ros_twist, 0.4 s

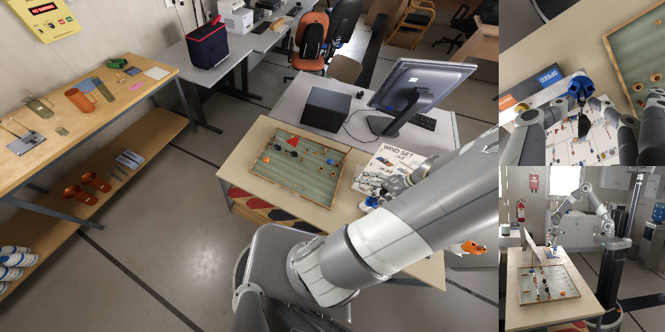R 446 -336 185, 7 3 -100, 72 69 7, 22, tips 0 -24 176, 30 117 164, 0 22 178, -30 119 161. Base. Camera 7 174 925, 52 14 -85, 25 -97 0

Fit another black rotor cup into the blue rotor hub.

twist: {linear: {x: 0.000, y: 0.000, z: 0.005}, angular: {x: 0.00, y: 0.00, z: 0.00}}
gripper: {position: 0.022}
thumb: {thumb_x: 0.000, thumb_y: 0.000, thumb_z: 0.000}
index: {index_x: 0.000, index_y: 0.002, index_z: -0.002}
middle: {middle_x: 0.000, middle_y: 0.000, middle_z: 0.000}
ring: {ring_x: 0.000, ring_y: 0.000, ring_z: 0.000}
cmd_vel: {linear: {x: 0.000, y: 0.000}, angular: {z: 0.000}}
